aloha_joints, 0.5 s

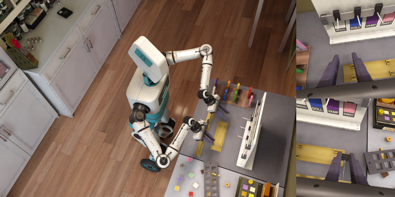R joints 60 40 -71 122 33 -91 74, 515 -143 135, 62 -1 -79, -1 -100 0, 21. L joints 102 24 -114 110 49 -69 99, 563 71 158, 67 -1 -74, -2 -100 0, 36. Torso joints 383. Base. Camera 590 -928 1897, -29 47 -83, 93 35 -13
[1.778, 0.416, -1.989, 1.918, 0.851, -1.204, 1.732, 0.28, 1.055, 0.695, -1.245, 2.138, 0.579, -1.590, 1.288, 0.17, 0.383, 0.000, 0.000, 0.000]

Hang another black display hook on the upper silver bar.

[1.620, 0.322, -2.084, 2.174, 0.553, -1.480, 2.085, 0.28, 1.242, 0.543, -1.175, 1.704, 0.729, -1.481, 1.036, 0.12, 0.383, 0.000, 0.000, 0.000]
